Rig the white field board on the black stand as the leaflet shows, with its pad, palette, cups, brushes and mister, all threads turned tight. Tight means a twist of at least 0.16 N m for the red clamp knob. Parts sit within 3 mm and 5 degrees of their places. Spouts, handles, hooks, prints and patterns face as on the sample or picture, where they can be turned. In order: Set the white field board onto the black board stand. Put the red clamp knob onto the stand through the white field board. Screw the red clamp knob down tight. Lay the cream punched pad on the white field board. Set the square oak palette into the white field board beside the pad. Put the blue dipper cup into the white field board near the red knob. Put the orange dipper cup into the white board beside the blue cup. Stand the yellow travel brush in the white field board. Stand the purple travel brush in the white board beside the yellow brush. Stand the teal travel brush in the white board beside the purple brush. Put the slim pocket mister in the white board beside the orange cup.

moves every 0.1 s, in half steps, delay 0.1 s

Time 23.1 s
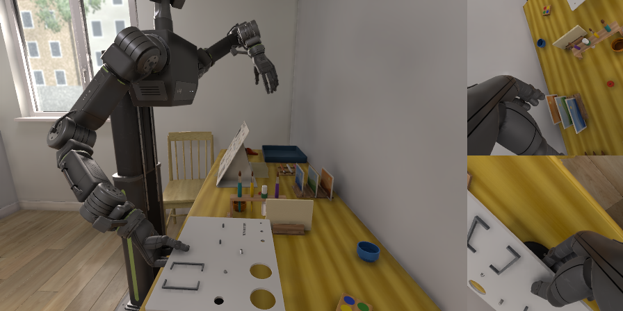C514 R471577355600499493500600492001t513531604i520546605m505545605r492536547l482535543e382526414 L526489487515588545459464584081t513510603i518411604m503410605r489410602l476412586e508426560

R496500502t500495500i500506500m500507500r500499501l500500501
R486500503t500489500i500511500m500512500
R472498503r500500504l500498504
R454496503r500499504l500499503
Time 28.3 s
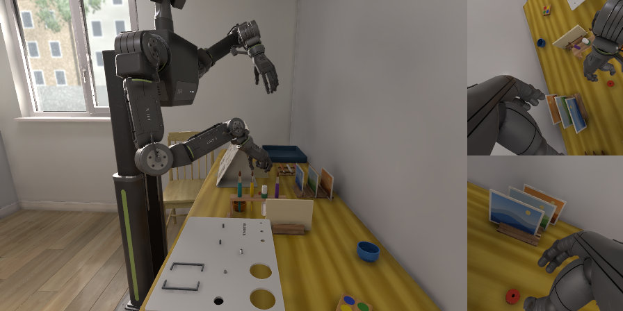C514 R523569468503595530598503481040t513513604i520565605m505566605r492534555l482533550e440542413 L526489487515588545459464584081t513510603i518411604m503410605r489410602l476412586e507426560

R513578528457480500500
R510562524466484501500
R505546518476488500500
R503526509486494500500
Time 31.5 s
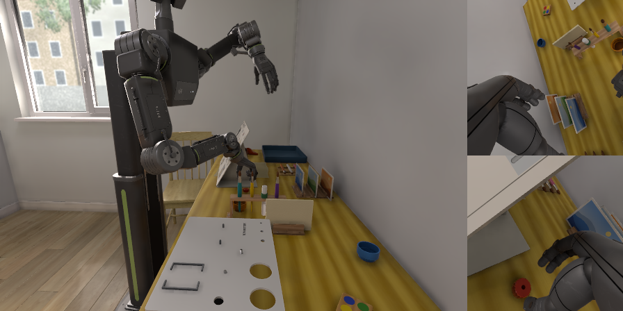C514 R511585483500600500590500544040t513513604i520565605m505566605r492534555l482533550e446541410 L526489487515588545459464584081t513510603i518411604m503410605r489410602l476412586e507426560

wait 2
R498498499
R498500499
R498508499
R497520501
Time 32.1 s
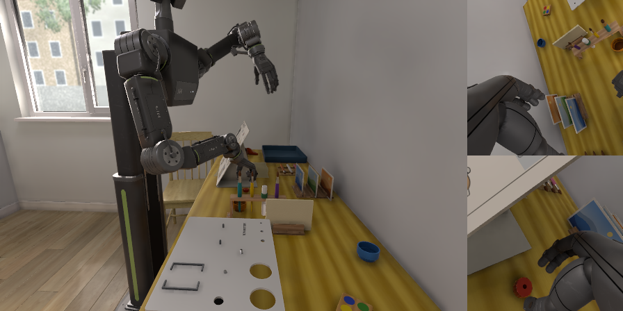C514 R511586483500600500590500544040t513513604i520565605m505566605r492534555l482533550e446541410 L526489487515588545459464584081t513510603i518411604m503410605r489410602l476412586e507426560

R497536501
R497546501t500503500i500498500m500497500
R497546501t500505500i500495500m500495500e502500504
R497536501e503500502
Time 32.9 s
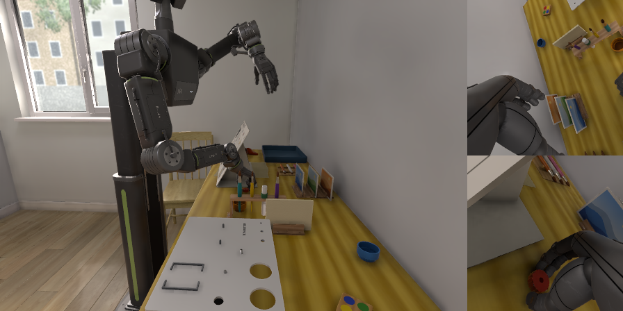C514 R510595483500600500590500544026t513519604i520557605m505558605r492534555l482533550e446541412 L526489487515588545459464584081t513510603i518411604m503410605r489410602l476412586e507426560

Rt500503500i500495500m500495500
Rt500499500i500497500m500495500
Rt501503499i499499499m500499499
Rt501511498i499497499m500498498r500500498l500500499
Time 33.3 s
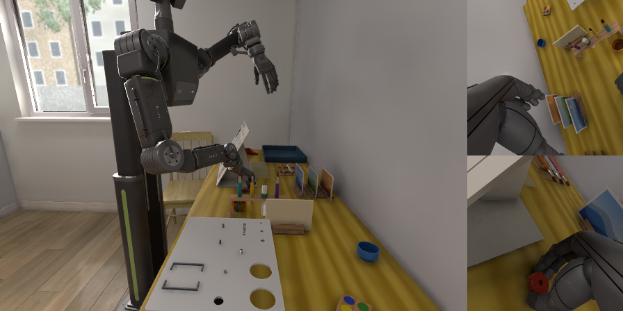C514 R510595483500600500590500544022t512518604i520554605m505553606r492534555l482533550e446541412 L526489487515588545459464584081t513510603i518411604m503410605r489410602l476412586e507426560

Rt501518495i499494498m500495497l501500498
Ri499493498r500500497
R497498501t501515496i499491497m499492497l501500498
R497492501t501512498i499492498m499493498r500500498l500500498
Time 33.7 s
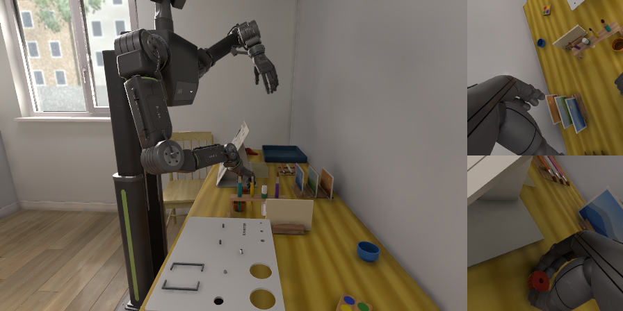C514 R510595483500600500590500544019t512522604i520555605m506554605r492534553l483533548e446541412 L526489487515588545459464584081t513510603i518411604m503410605r489410602l476412586e507426560

R498480499500498500500t501509498i499493498m500495498r500500498l500500498
R497458493502496501500t501510498i499494499m500496499r500500498l500500498
R497432486503494502500r500500498
R497404476507490504500t501511497r500500498l500501498
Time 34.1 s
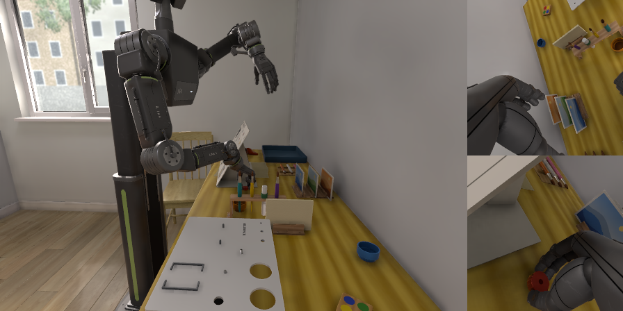C514 R510592482500600500589500546020t512521604i520554605m505554605r492534551l482533545e446541411 L526489487515588545459464584081t513510603i518411604m503410605r489410602l476412586e507426560

R496384466509486504500t501512497i499494498m500495498r500500498
R496372456511482505500t501513497i499493498m500494498r500501498
R494368445510480507500t501515496i499492497m500493497l500501499
R494374431510480507500
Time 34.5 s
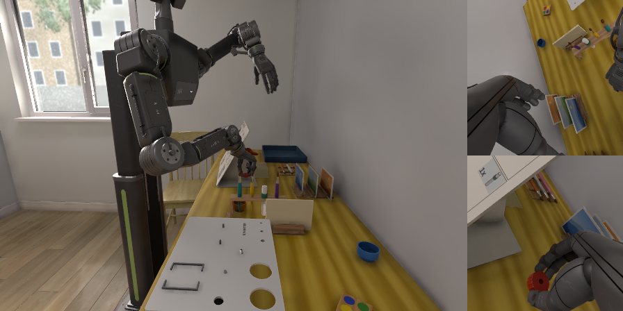C514 R510574477498600505586499552020t512522604i520554606m505554605r492534548l482534544e448538402 L526489487515588545459464584081t513510603i518411604m503410605r489410602l476412586e507426560

R491384417510480507500i499492497r499501499
R491394402512480508500e510432391
R489402391512480508500
R490410382512480508500
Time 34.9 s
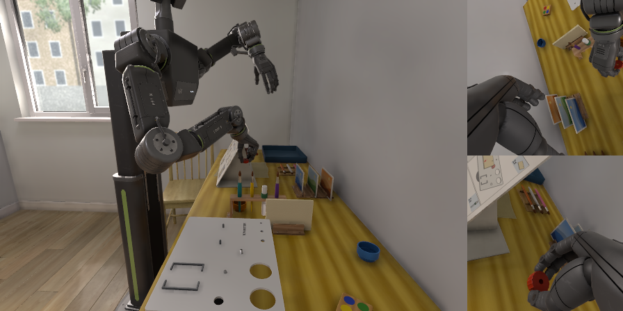C514 R509556464493599510579499561019t512522604i520554605m505553605r491535547l482535543e451530388 L526489487515588545459464584081t513510603i518411604m503410605r489410602l476412586e507426560

R490422375512480508500
R490434368512480508500
R491444363511482505500
R490452361511482505500
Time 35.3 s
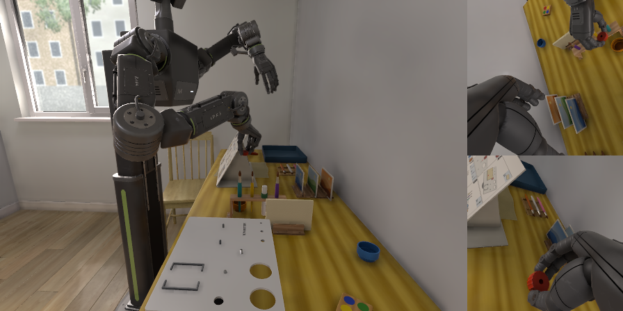C514 R507544444488598515572498569019t512522604i520554605m505553605r491535547l482535543e447516369 L526489487515588545459464584081t513510603i518411604m503410605r489410602l476412586e507426560

R490460358509482504500
R490470358504482501500
R491478356499482497500
R488486357496482495500
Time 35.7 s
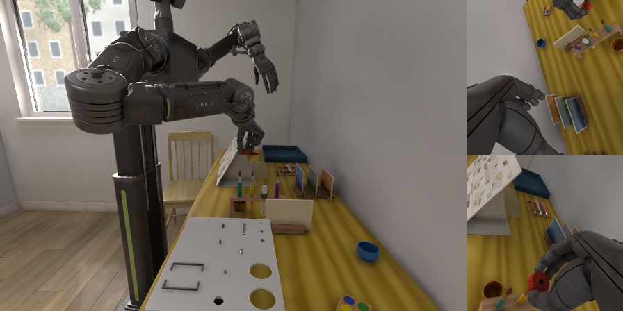C514 R506538422485597518565496576019t512522604i520554605m505553605r491535547l482535543e437500357 L526489487515588545459464584081t513510603i518411604m503410605r489410602l476412586e507426560

R488494357494482491500
R487504358492480490500
R487514358491480489500
R486524360491480489500
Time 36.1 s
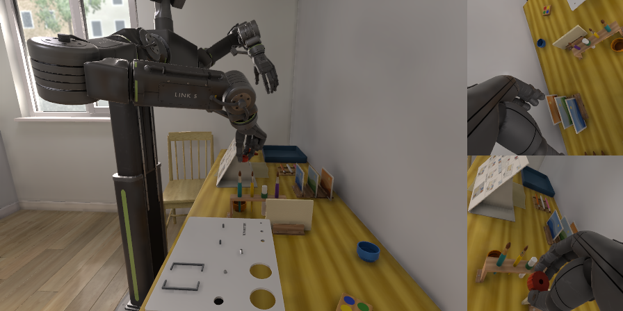C514 R504538398488598514557496582019t512522604i520554605m505553605r491535547l482535543e429487352 L526489487515588545459464584081t513510603i518411604m503410605r489410602l476412586e507426560

R487534361490480491500
R487546368490480491500
R487558376490480491500
R487578390490480491500
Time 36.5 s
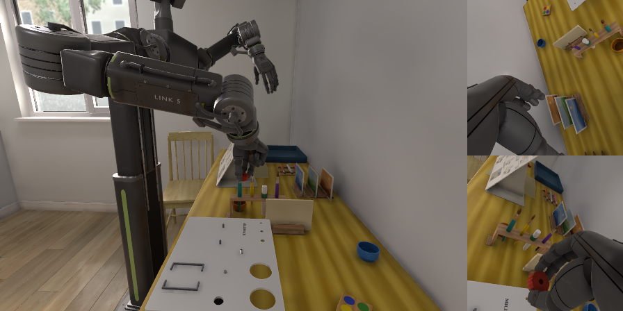C514 R503543376492599508547496588019t512522604i520554605m505553605r491535547l482535543e426483351 L526489487515588545459464584081t513510603i518411604m503410605r489410602l476412586e507426560

R488594403490480491500
R489606416490480491500
R490608428491482492500
R492592447493484493500
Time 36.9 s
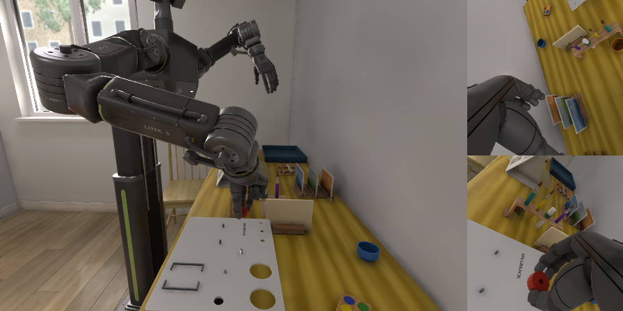C514 R502558359498600503538498593019t512522604i520554605m505553605r491535547l482535543e428491353 L526489487515588545459464584081t513510603i518411604m503410605r489410602l476412586e507426560

R493568464493488496500e529534515
R495540482
R497520493
Rt502516496m500494498r500501499l500501500
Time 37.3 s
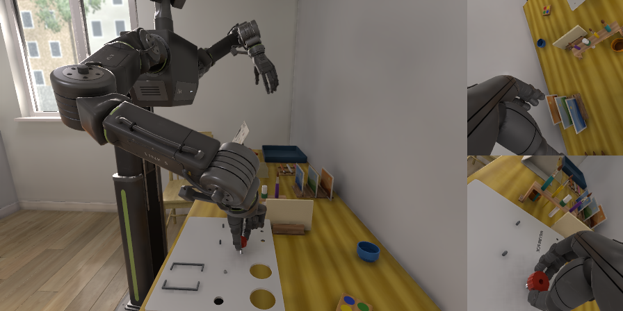C514 R501568353500600501532499595019t512522604i520554605m505553605r491535547l482535543e433498356 L526489487515588545459464584081t513510603i518411604m503410605r489410602l476412586e507426560

R499502502498500499500
hold
hold
R499498504
R500500507
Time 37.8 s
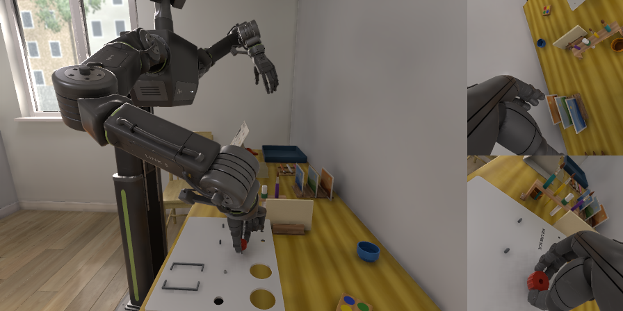C514 R501569353500600500532500595019t512522604i520554605m505554605r491536547l481535543e433498356 L526489487515588545459464584081t513510603i518411604m503410605r489410602l476412586e507426560

R500504507
R500508507
R499510504
R499510504
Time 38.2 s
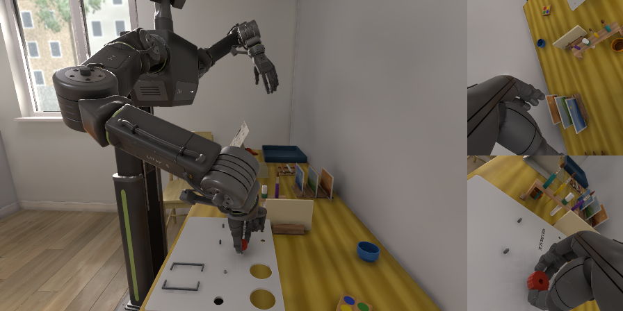C514 R501570353500600500532500595019t512522604i520554605m505554605r491536547l481536543e433499356 L526489487515588545459464584081t513510603i518411604m503410605r489410602l476412586e507426560

R498508503
R498506503
hold
hold
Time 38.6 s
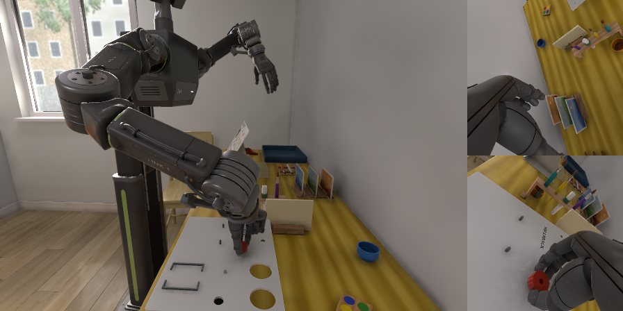C514 R501571353500600500532500595019t512522604i520554605m505554605r491536547l481536543e434500357 L526489487515588545459464584081t513510603i518411604m503410605r489410602l476412586e507426560

hold
R499500502
R499496502
R499492502
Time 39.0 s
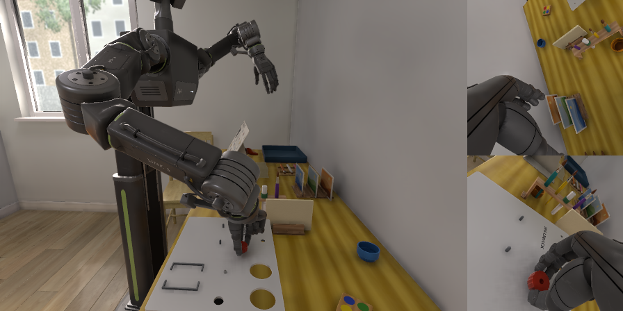C514 R501572353500600500532500595019t512522604i520554605m505554605r491536547l481536543e434500357 L526489487515588545459464584081t513510603i518411604m503410605r489410602l476412586e507426560

R499488502
R498486503
R498486503
hold
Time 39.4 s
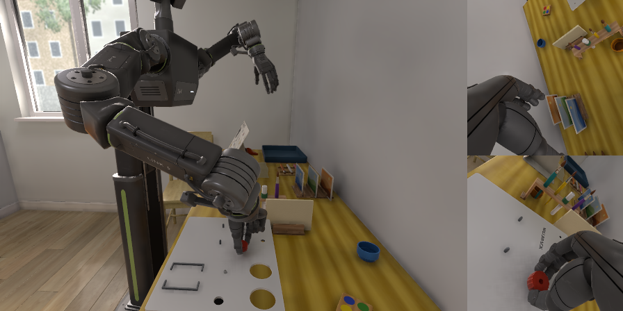C514 R502570353500600500532500595019t512522604i520554605m505554605r491536547l481536543e434499356 L526489486515588545459464584081t513510603i518411604m503410605r489410602l476412586e507426560

hold
hold
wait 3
R499496504
hold
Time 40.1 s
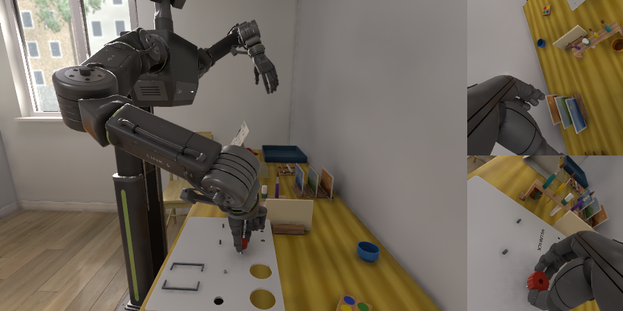C514 R502569353500600500532500595019t512522604i520554605m505554605r491536547l481536543e433499356 L526489487515588545459464584081t513510603i518411604m503410605r489410602l476412586e507426560

hold
R498498503
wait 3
R496502502
R497506501
R497508501499500502500
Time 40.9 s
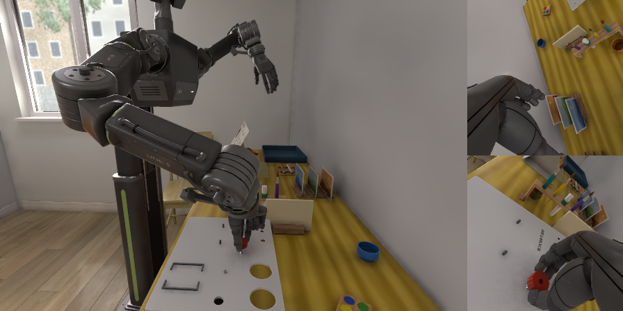C514 R501569354500600500532500595019t512522604i520554605m505554605r491536547l481536543e433498356 L526489487515588545459464584081t513510603i518411604m503410605r489410602l476412586e507426560

R499508502
R499508502
R498508503
R498506503
